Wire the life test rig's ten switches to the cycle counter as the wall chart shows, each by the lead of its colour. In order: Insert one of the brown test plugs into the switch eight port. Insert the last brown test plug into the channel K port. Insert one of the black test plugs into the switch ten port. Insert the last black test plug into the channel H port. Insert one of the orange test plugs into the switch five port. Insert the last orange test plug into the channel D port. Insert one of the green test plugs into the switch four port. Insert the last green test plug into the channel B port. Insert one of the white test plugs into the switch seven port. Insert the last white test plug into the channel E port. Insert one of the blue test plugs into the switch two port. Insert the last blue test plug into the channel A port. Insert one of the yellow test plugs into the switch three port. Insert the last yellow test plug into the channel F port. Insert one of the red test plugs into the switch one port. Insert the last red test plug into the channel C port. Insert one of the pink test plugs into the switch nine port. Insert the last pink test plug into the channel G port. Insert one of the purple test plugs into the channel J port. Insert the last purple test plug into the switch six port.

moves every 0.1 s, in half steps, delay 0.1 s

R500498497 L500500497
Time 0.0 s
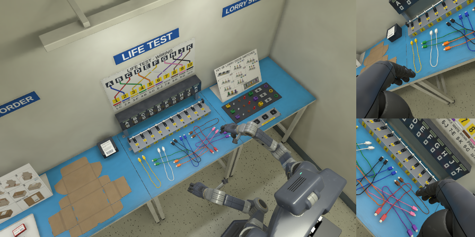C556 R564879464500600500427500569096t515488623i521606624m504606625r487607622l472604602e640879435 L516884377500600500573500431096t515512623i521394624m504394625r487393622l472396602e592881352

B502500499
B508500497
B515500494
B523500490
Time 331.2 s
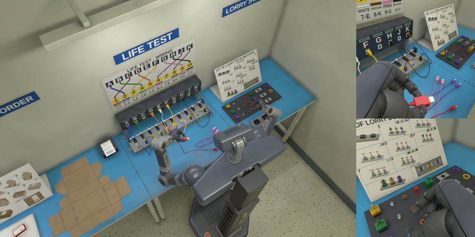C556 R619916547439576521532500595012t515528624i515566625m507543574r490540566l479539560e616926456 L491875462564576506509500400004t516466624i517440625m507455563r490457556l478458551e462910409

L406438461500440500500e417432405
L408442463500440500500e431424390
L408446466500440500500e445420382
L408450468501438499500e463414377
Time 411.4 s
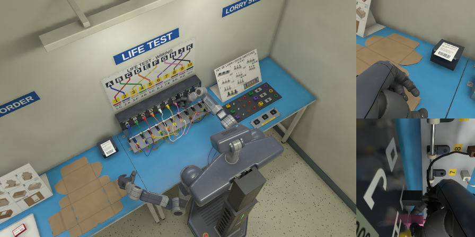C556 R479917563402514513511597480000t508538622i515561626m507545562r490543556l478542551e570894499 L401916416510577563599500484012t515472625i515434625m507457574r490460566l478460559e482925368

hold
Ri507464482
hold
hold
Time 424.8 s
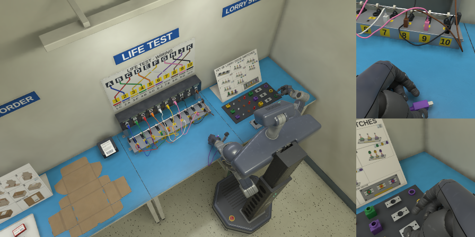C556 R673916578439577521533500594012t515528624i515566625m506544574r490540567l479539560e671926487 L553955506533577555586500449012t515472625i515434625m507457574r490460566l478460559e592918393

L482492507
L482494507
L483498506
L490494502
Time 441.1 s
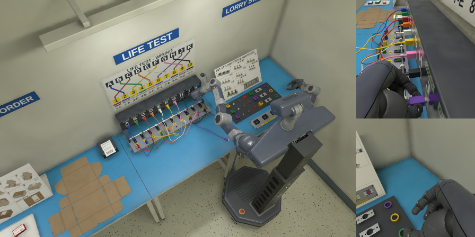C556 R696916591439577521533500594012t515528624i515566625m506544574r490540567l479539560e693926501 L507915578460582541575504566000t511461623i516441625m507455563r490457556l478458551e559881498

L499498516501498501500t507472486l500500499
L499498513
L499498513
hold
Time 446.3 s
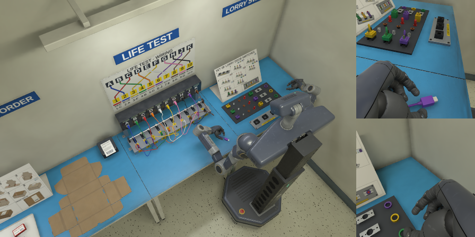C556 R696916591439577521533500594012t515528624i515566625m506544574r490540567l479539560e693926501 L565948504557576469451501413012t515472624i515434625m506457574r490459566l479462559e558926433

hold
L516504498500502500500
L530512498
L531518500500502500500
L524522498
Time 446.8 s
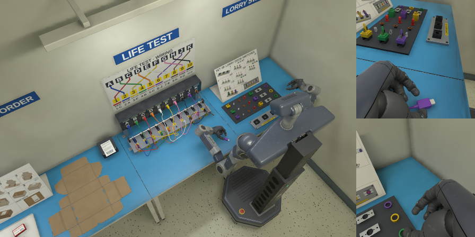C556 R696916591439577521533500594012t515528624i515566625m506544574r490540567l479539560e693926501 L569950504556576468450500413012t515472624i515434625m506457574r490459566l479462559e560926433

L514524497
L504522499
L499516499
L500512497
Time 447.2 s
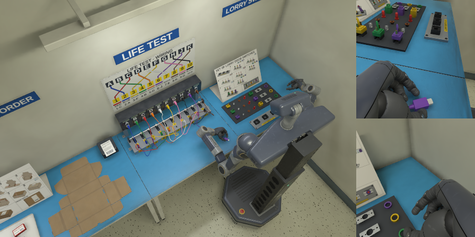C556 R696916591439577521533500594012t515528624i515566625m506544574r490540567l479539560e693926501 L571955504556576468450500413012t515472624i515434625m506457574r490459566l479462559e563927432

hold
hold
hold
Lt500496500i500504500
hold
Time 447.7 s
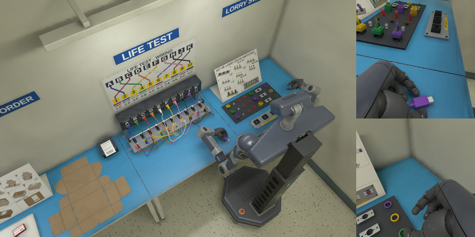C556 R696916591439577521533500594012t515528624i515566625m506544574r490540567l479539560e693926501 L571957504556576468450500413012t515472624i515434625m506457574r490459566l479462559e563927432

Li500504500
Lt500497500i500505500
Lt500497500
Lt500497500i500501500
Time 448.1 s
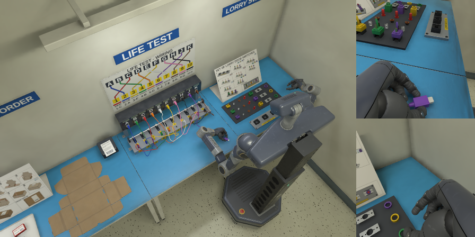C556 R696916591439577521533500594012t515528624i515566625m506544574r490540567l479539560e693926501 L571957504556576468450500413006t515468624i515438626m506457574r490459566l479462559e563927432

Lt500495499i501505498r500500499l500499500
Lt501489497i502512496m500500497r500500497l500499498
Lt502484494i503517493l501500497
Li503516494m500500497r500500497l501499497
Lt502483494i503516494m500500497r500500497l501499497
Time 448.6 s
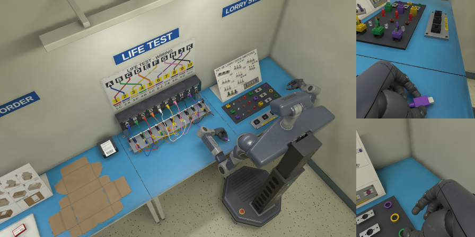C556 R696916591439577521533500594012t515528624i515566625m506544574r490540567l479539560e693926501 L571957504556576468450500413004t515467624i516440625m506457572r490459564l479461558e563927432

Lm500500497
Lm500500497r500500497l500500498
hold
Lm500500497r500500497l500500498
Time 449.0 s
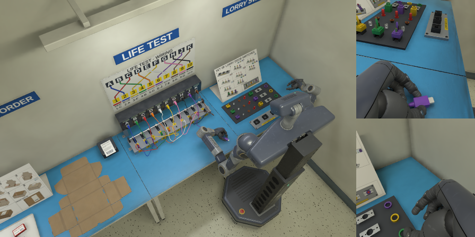C556 R696916591439577521533500594012t515528624i515566625m506544574r490540567l479539560e693926501 L571957504556576468450500413003t515467624i517441625m506456568r490459560l479460554e563928432

L499492499
L499478499m500500497r499499497l500499498e487496499
L499460499
L496442496m500499498
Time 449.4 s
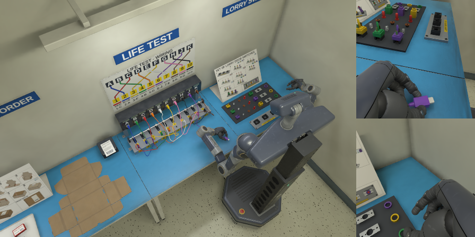C556 R696916591439577521533500594012t515528624i515566625m506544574r490540567l479539560e693926501 L571953504556576468450500413003t515467624i517441625m506456565r490459558l479459552e562927432

L489420489503496506500
L477402480511486517500m500499498r500499499l500499499
L456404479519478527500
L432422484523474534500
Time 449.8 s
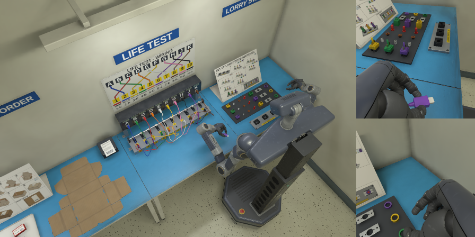C556 R696916591439577521533500594012t515528624i515566625m506544574r490540567l479539560e693926501 L566935502550583477457502410004t515467624i517441625m506455563r490458556l478458551e561927431

L415446492526472539500
L409466501524474544500
L411480505522476546500e496498484
L415488507519476549500
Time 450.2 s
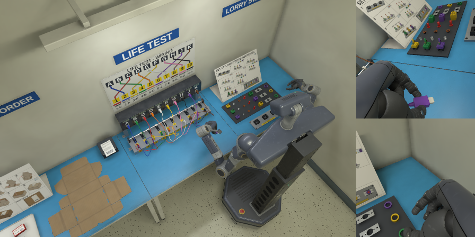C556 R696916591439577521533500594012t515528624i515566625m506544574r490540567l479539560e693926501 L547925502524597502474509404004t515467624i517441625m506455563r490458556l478458551e559926429

L417494511515476551500
L417498514508476552500
L418500518502476552500
L420502525496474552500t503483495i501515495r500499500
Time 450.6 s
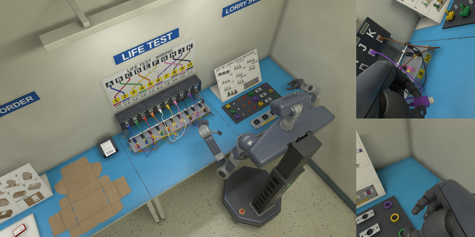C556 R696916591439577521533500594012t515528624i515566625m506544574r490540567l479539560e693926501 L526923506484598512489510401004t515467624i517441625m506455563r490458556l478458551e560926427

L420506531491470550500
L420508539486466545500
L423512550485462544500
L428516562485460541500e442474547
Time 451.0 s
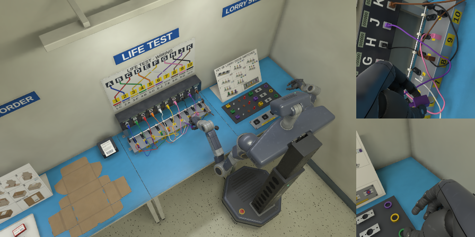C556 R696916591439577521533500594012t515528624i515566625m506544574r490540567l479539560e693926501 L506924513449586496511501401003t516466624i515439625m506455562r490457556l478458551e556925430

L436524574486460537500
L439532583488458533500
L446546576492462528500
L455562549495472523500
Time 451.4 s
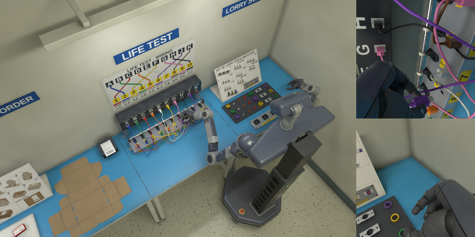C556 R696916591439577521533500594012t515528624i515566625m506544574r490540567l479539560e693926501 L491930529434568468542498409003t516466624i515439625m506455562r490457556l478458551e544918445

L462562519497482514500t501485495i503517494
L465540493
L467516479
L474506480t501484495i503518494
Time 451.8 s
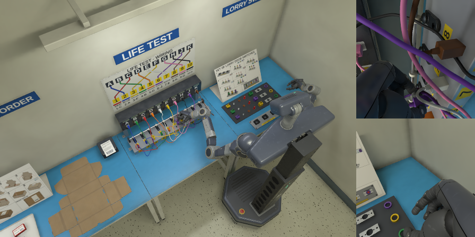C556 R696916591439577521533500594012t515528624i515566625m506544574r490540567l479539560e693926501 L482940531433562459552500415003t516466624i516439625m506455562r490457556l478458551e542914454

L484502487
L493502493
hold
hold
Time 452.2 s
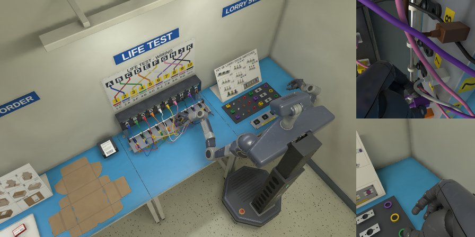C556 R696916591439577521533500594012t515528624i515566625m506544574r490540567l479539560e693926501 L479940529433562460552500414004t516467624i516440626m506455562r490457556l478458551e542915451

hold
hold
hold
L501498499
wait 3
L509500503
L516500507
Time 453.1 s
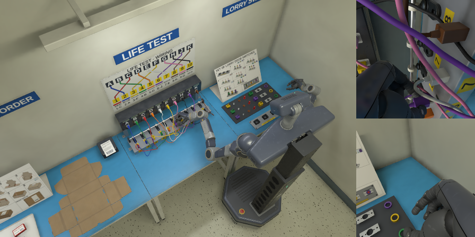C556 R696916591439577521533500594012t515528624i515566625m506544574r490540567l479539560e693926501 L479940530433562460552500414004t516467624i516440626m506455562r490457556l478458551e542915451

L520492511
L520480511
L516466507e490488510
L506456500
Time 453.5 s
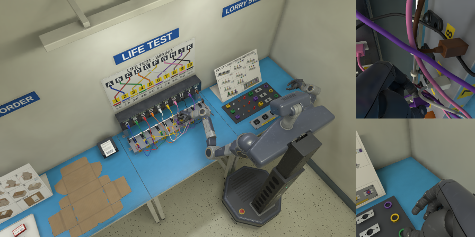C556 R696916591439577521533500594012t515528624i515566625m506544574r490540567l479539560e693926501 L484938532433562460552500414004t516467624i516440626m506455562r490457556l478458551e543914453

L494452494
L487456490
L479462485
L473472482
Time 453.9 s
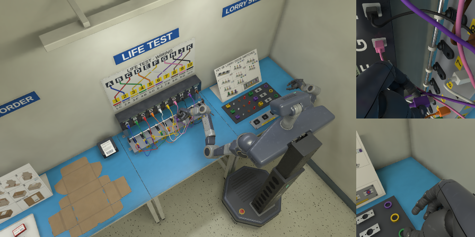C556 R696916591439577521533500594012t515528624i515566625m506544574r490540567l479539560e693926501 L482928531433562460552500414004t516467624i516440626m506455562r490457556l478458551e540912454

L473486482
L479496485
L487500490
hold
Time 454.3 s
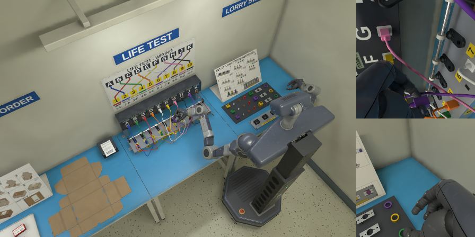C556 R696916591439577521533500594012t515528624i515566625m506544574r490540567l479539560e693926501 L477925528433562460552500414004t516467624i516440626m506455562r490457556l478458551e538911452

hold
hold
hold
L501514499
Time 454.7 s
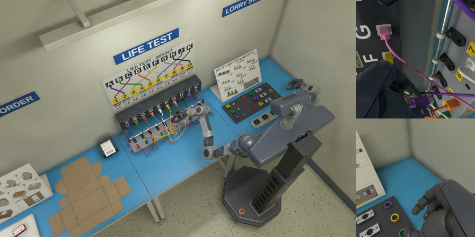C556 R696916591439577521533500594012t515528624i515566625m506544574r490540567l479539560e693926501 L476925528433562460552500414004t516467624i516440626m506455562r490457556l478458551e538911452

L501530499
L501542499
L501546499
L506542500
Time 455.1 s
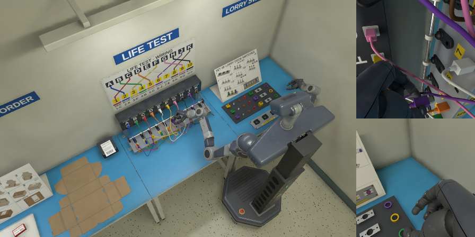C556 R696916591439577521533500594012t515528624i515566625m506544574r490540567l479539560e693926501 L477933528433562459552500414004t516467624i516440626m506455562r490457556l478458551e540913451

L510534501
L511524506
L511514506
hold
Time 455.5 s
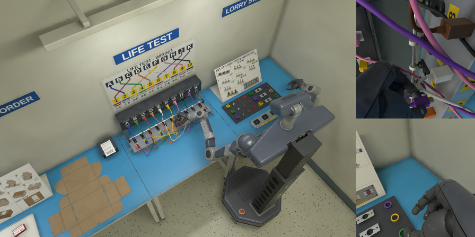C556 R696916591439577521533500594012t515528624i515566625m506544574r490540567l479539560e693926501 L479940529433562459552500414004t516467624i516440626m506455562r490457556l478458551e542914451

hold
L500500497
hold
hold
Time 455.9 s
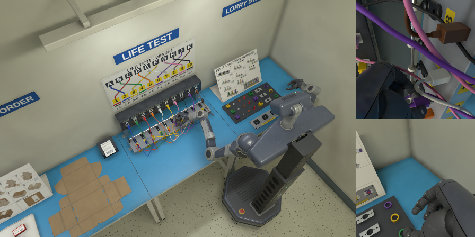C556 R696916591439577521533500594012t515528624i515566625m506544574r490540567l479539560e693926501 L479940529433562460552500414004t516467624i516440626m506455562r490457556l478458551e542915451

L501502499501500496500
L501506499503502491500
L499504499501502493500
hold
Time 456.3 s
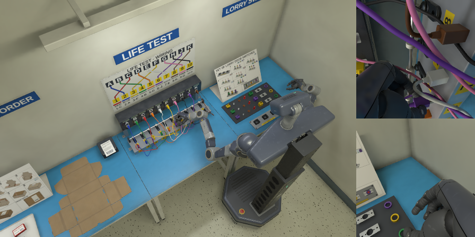C556 R696916591439577521533500594012t515528624i515566625m506544574r490540567l479539560e693926501 L479941530435565461551499414004t516467624i516440626m506455562r490457556l478458551e542915451

hold
hold
L501502499501500501500
L501506496503498503500
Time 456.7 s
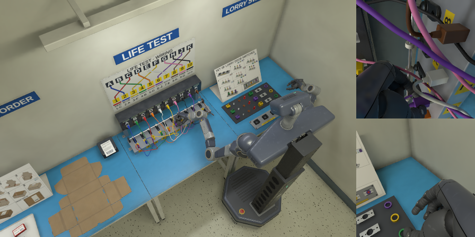C556 R696916591439577521533500594012t515528624i515566625m506544574r490540567l479539560e693926501 L479941530435565461551499414004t516467624i516440626m506455562r490457556l478458551e542914451

L501512496503498503500
L501512496
L501508496
L500506494501500499500t502483494i503519493
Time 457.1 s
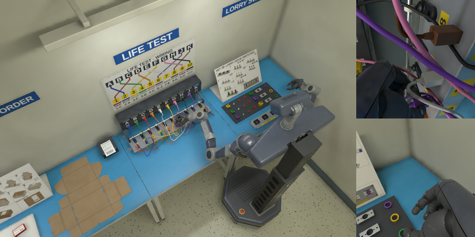C556 R696916591439577521533500594012t515528624i515566625m506544574r490540567l479539560e693926501 L480943530434565461551501414004t515466624i516440626m506455562r490457556l478458551e543915451

L499506496
L499506496500500500500
Le493498499
hold
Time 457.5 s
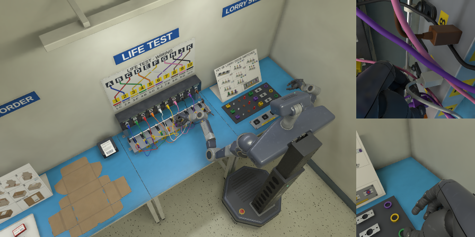C556 R696916591439577521533500594012t515528624i515566625m506544574r490540567l479539560e693926501 L480943530434565462551502414003t514466624i515440626m506455562r490457556l478458551e543916450

L499504496
Lt503479492i504522491
L499506493503500500500t504470486i506531484m500500501
L501510490506500503500t505468485i507533483
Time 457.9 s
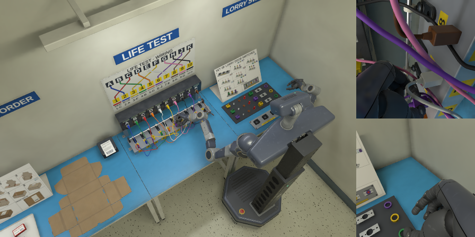C556 R696916591439577521533500594012t515528624i515566625m506544574r490540567l479539560e693926501 L479943530434565462551502414003t514466624i516440626m506455562r490457556l478458551e542915450

L501516487509500506500
L501524487509498506500
L501530484511498506500
L501536482511498506500
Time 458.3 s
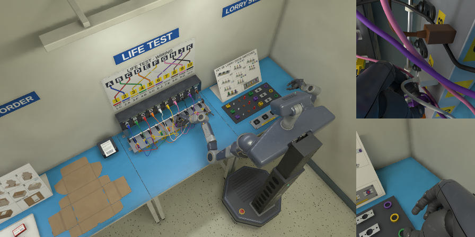C556 R696916591439577521533500594012t515528624i515566625m506544574r490540567l479539560e693926501 L480945529430564467551511415002t513464623i515439626m506455563r490457556l478458551e545918447

L501540482510498504500
L500536483509500503500
L500532483
L497530486
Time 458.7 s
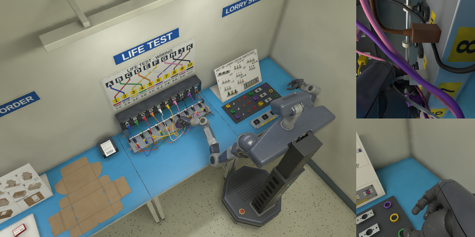C556 R696916591439577521533500594012t515528624i515566625m506544574r490540567l479539560e693926501 L481947528427563474549522415000t509460621i515436626m506455563r490457556l478458551e549921443

hold
hold
L494520492487496490500t510477490i507535484l500500501
L494510497477496483500t508491497i504521492m500500503r500502504l500500503
L494502503476498482500t507506502i501504498m500501508r500504506l501502506
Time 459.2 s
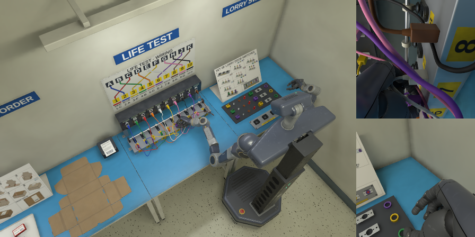C556 R696916591439577521533500594012t515528624i515566625m506544574r490540567l479539560e693926501 L481947528428563472550519415000t508460621i515436626m506455563r490457556l478458551e548920444

L496498504477500483500t506511502i500498499m500501509r500502505l501503507
L499498501486500489500t505510502i499496500l500501503
Lt503508501m500501503r500500502l500500502
Lt501503500i500496500m500500502r500500502l500500502
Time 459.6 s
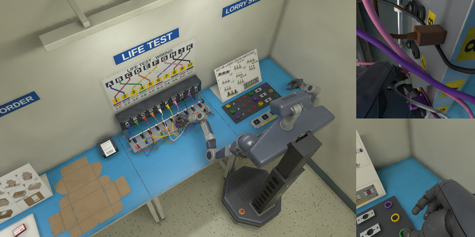C556 R695916591439577521533500595012t515528624i515566625m506544574r490540567l479539560e693926501 L480947529435565461551500414010t515472624i515436625m507457572r490460562l478460557e543916450

Lt499500500r500500502
Lt499498500i500497500r500500502
L500500500r500500502
L501500501
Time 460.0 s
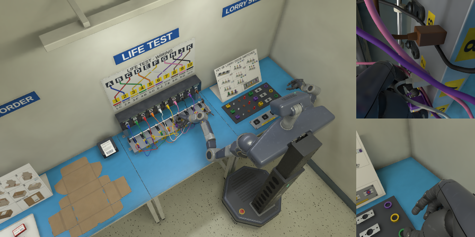C556 R696916591439577521533500594012t515528624i515566625m506544574r490540567l479539560e693926501 L480947529435565461551500414013t515473624i515434625m507457574r490460564l478461559e543916450

L511496506i500499501
L521486510
L530468507
L535448495501498499500i500501500
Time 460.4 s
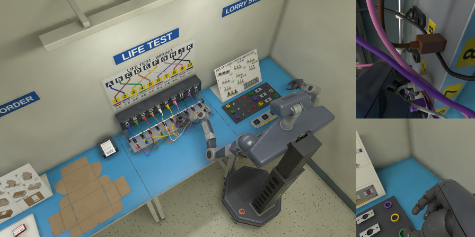C556 R696916591439577521533500594012t515528624i515566625m506544574r490540567l479539560e693926501 L483946531435565461551500414013t515472624i515432626m507457574r490460566l478461559e544916451

L539428471508496494500i500502500
L536420446517490489500e507512470
L525434426528484480500
L512456416538480473500
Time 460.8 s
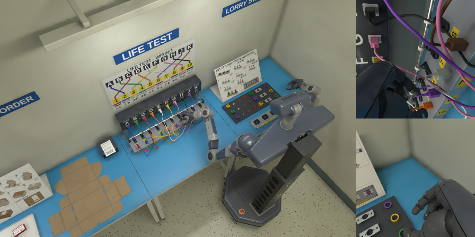C556 R696916591439577521533500594012t515528624i515566625m506544574r490540567l479539560e693926501 L492929524441573465555505417012t515472624i515434626m507457574r490460566l478461559e547919445

L499470415544476470500
L489478419544476470500
L485482424544476470500
L482484427544476470500
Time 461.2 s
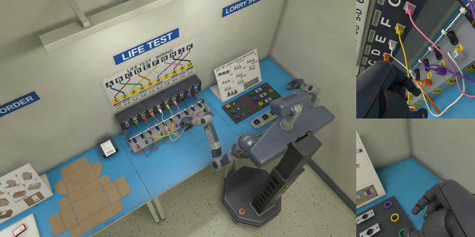C556 R696916591439577521533500594012t515528624i515566625m506544574r490540567l479539560e693926501 L492924508462591482569515429012t515472624i515434626m507457574r490460566l478461559e553923438

L481486428544476470500
L481486428544476470500
L481488428544476470500
L478490428544478470500
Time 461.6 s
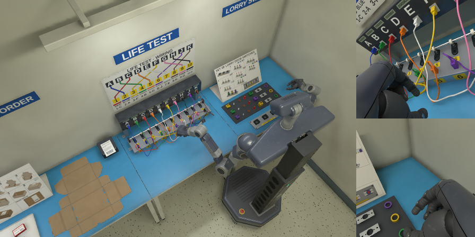C556 R696916591439577521533500594012t515528624i515566625m506544574r490540567l479539560e693926501 L489921494485598510584518449012t515472624i515434626m507457574r490460566l478461559e559926433

L477490424542478471500
L477490421542478471500
L478490417544478473500
L478490414541478473500
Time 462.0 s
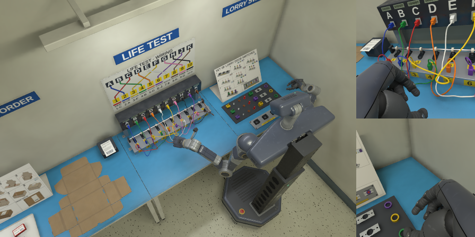C556 R696916591439577521533500594012t515528624i515566625m506544574r490540567l479539560e693926501 L485919478503591541595511470012t515472624i515434626m507457574r490460566l478461559e562927430

L479490427531484480500e490496482
L484492445521490487500
L494496469
hold
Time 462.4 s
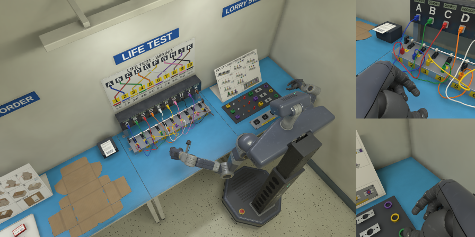C556 R696916591439577521533500594012t515528624i515566625m506544574r490540567l479539560e693926501 L480916463510577563599501484012t515472624i515434626m507457574r490460566l478461559e561927426

L501500499500500500500
hold
L500500497
hold
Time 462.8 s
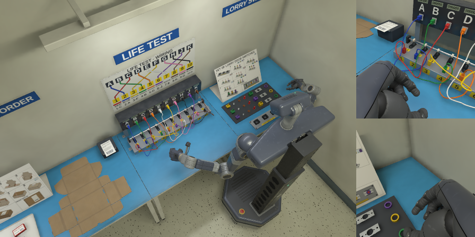C556 R696916591439577521533500594012t515528624i515566625m506544574r490540567l479539560e693926501 L480916462510576564599500484012t515472624i515434626m507457574r490460566l478461559e561927426

hold
hold
hold
hold
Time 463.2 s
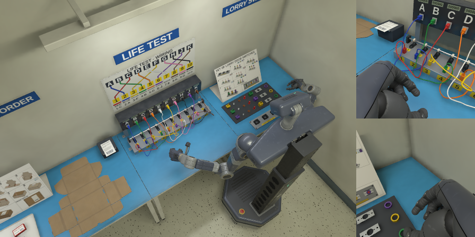C556 R696916591439577521533500594012t515528624i515566625m506544574r490540567l479539560e693926501 L480916462510576564599500484012t515472624i515434626m507457574r490460566l478461559e561927426

hold
hold
hold
hold
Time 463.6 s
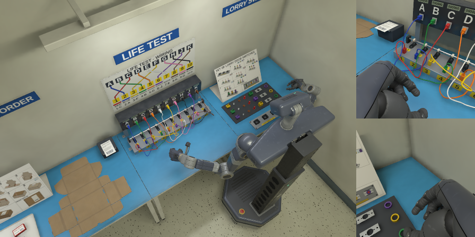C556 R696916591439577521533500594012t515528624i515566625m506544574r490540567l479539560e693926501 L480916462510576564599500484012t515472624i515434626m507457574r490460566l478461559e561927426

done
